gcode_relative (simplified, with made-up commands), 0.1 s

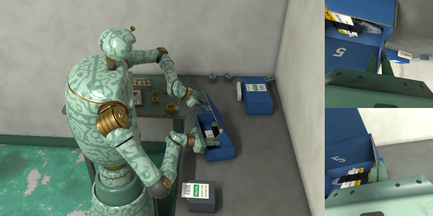R 518 -102 121, 97 4 -23, 4 -100 0, 2. L 507 156 147, 76 4 -65, -4 100 1, 16. Base. Camera 220 -1211 1222, 3 79 -61, 100 -8 -5

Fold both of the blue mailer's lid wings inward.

T1 G91 G1 X0.0 Y0.0 Z0.0 A0.0 B0.0 C0.0 S3.0
T2 G91 G1 X-0.6 Y0.0 Z1.0 A0.0 B0.0 C0.0 S15.9
